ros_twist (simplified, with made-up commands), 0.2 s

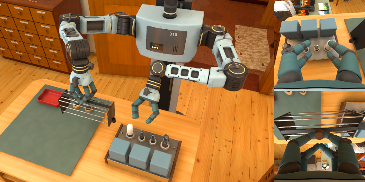R 547 -261 253, 21 -1 -98, 8 100 1, 18, tips 18 -17 130, 19 17 131, -19 4 130, -19 -4 130. L 516 -17 163, 73 -13 -67, -17 -98 0, 44, tips 19 30 131, 19 -30 131, -19 -30 131, -19 30 131. Base. Camera 1120 124 976, -67 -18 -72, -26 97 0

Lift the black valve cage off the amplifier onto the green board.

right_twist: {linear: {x: -0.018, y: -0.197, z: -0.129}, angular: {x: 0.00, y: 0.00, z: 0.00}}
right_gripper: {position: 0.003}
right_thumb: {thumb_x: 0.000, thumb_y: 0.000, thumb_z: 0.000}
right_index: {index_x: 0.000, index_y: 0.000, index_z: 0.000}
right_middle: {middle_x: 0.000, middle_y: 0.000, middle_z: 0.000}
right_ring: {ring_x: 0.000, ring_y: 0.000, ring_z: 0.000}
left_twist: {linear: {x: -0.042, y: -0.098, z: -0.096}, angular: {x: -0.01, y: 0.00, z: 0.06}}
left_gripper: {position: 0.044}
left_thumb: {thumb_x: 0.000, thumb_y: 0.000, thumb_z: 0.000}
left_index: {index_x: 0.000, index_y: 0.000, index_z: 0.000}
left_middle: {middle_x: 0.000, middle_y: 0.000, middle_z: 0.000}
left_ring: {ring_x: 0.000, ring_y: 0.000, ring_z: 0.000}
cmd_vel: {linear: {x: 0.000, y: 0.000}, angular: {z: 0.00}}
